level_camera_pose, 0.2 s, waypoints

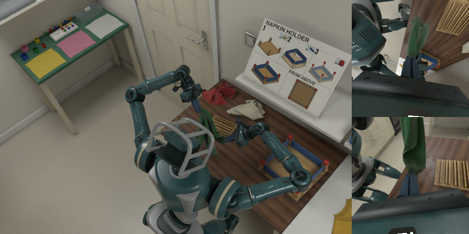R 63 1426 940, -80 58 16, 21 2 98, 2. L -65 1251 1016, 27 85 -45, 66 17 73, 2. Base. Camera 2369, -11 78 61, 99 14 0
R516856485420558516521502598002 L484813504527585455566517573002 B500500500

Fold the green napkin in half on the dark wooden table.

R518855483425563519525501597002 L484814504531584456556521580003
